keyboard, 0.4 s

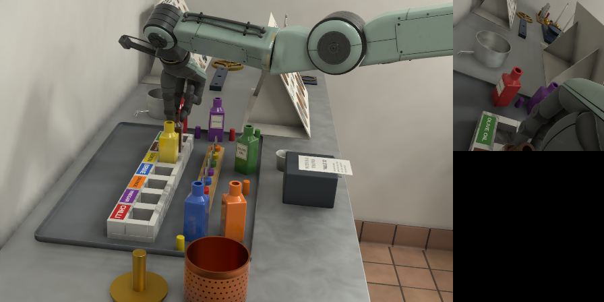R -89 466 1269, -8 100 3, 42 1 91, 13, tips 18 37 149, 32 69 151, 8 69 150, -14 52 68. Base. Camera 594, 3 40 92, 100 -6 0

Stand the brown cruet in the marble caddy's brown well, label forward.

> r18 w3 q1 z3 thumb -1 -6 1 index 1 5 1 middle 0 4 1
